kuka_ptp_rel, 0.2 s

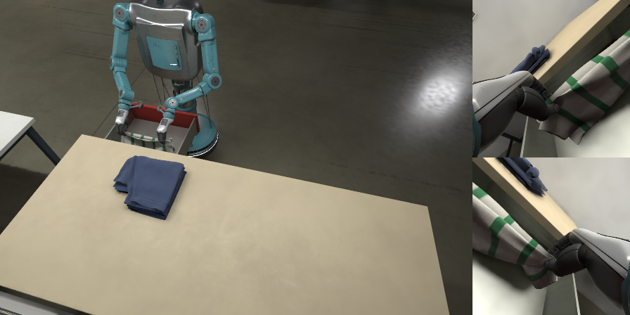R joints 26 18 -45 85 -15 -51 56, 555 -131 780, 29 0 -96, 96 0 29, 0, tips 17 45 122, 23 57 126, 5 54 124. L joints 26 16 -45 85 -17 -51 57, 554 117 781, 29 0 -96, -96 0 -29, 0, tips 15 -42 122, 17 -57 125, 5 -54 123. Torso joints 338. Base. Camera 1416 776 1951, -58 -15 -80, -26 97 1

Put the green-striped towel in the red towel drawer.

R: PTP_REL {A1 -0.84, A2 0.80, A3 -1.45, A4 1.07, A5 0.74, A6 -1.71, A7 0.62}
L: PTP_REL {A1 -1.33, A2 0.43, A3 -0.22, A4 1.08, A5 1.26, A6 -1.46, A7 -0.72}
